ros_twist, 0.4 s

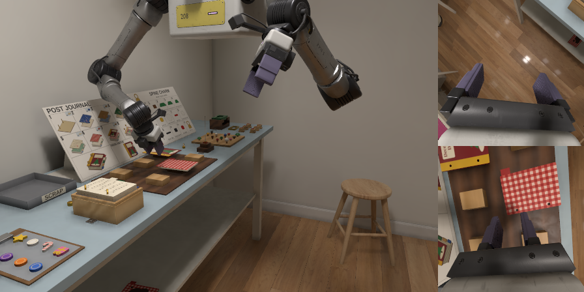R 170 -162 109, -53 -16 -84, -28 96 0, 36. L 330 381 384, 55 -8 -83, -63 -70 -34, 94. Base. Camera 949 770 443, -75 -60 -26, -63 78 -1

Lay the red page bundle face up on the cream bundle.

right_twist: {linear: {x: -0.166, y: -0.051, z: -0.015}, angular: {x: 0.02, y: -0.06, z: 0.02}}
right_gripper: {position: 0.036}
left_twist: {linear: {x: 0.000, y: 0.000, z: 0.000}, angular: {x: 0.00, y: 0.00, z: 0.00}}
left_gripper: {position: 0.094}
cmd_vel: {linear: {x: 0.000, y: 0.000}, angular: {z: 0.000}}
